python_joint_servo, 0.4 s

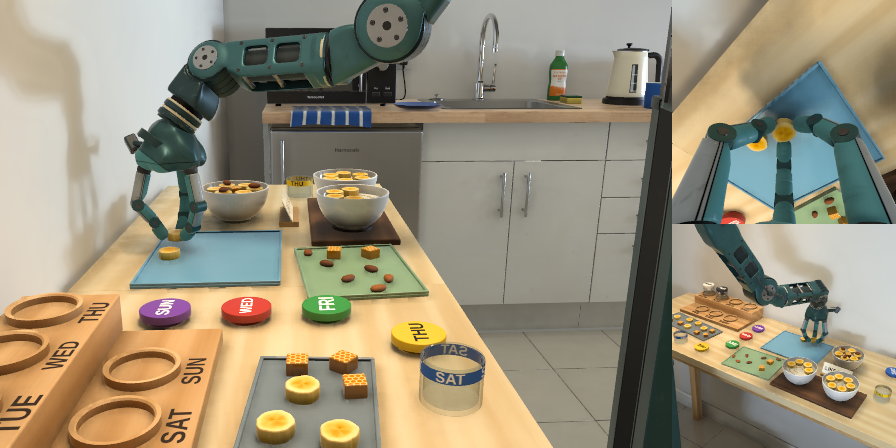R joints -1 29 57 29 -56 131, 587 51 855, 0 0 -100, -77 -64 0, 24, tips 0 -20 152, 18 11 152, -18 10 152. Torso joints 790. Base. Camera 104 850 1109, 27 -93 -26, -96 -28 0
arm.servo_j([-0.013, 0.501, 0.988, 0.513, -0.977, 2.278])
arm.gripper.move(0.024)
arm.move_thumb(0.000, -0.020, 0.152)
arm.move_index(0.018, 0.011, 0.152)
arm.move_middle(-0.018, 0.010, 0.152)
torso.move(0.790)
base.move(0.000, 0.000, 0.000)

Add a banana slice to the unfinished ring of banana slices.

arm.servo_j([0.071, 0.314, 1.488, 0.371, -1.282, 2.595])
arm.gripper.move(0.009)
arm.move_thumb(0.000, -0.017, 0.151)
arm.move_index(0.014, 0.008, 0.151)
arm.move_middle(-0.013, 0.008, 0.150)
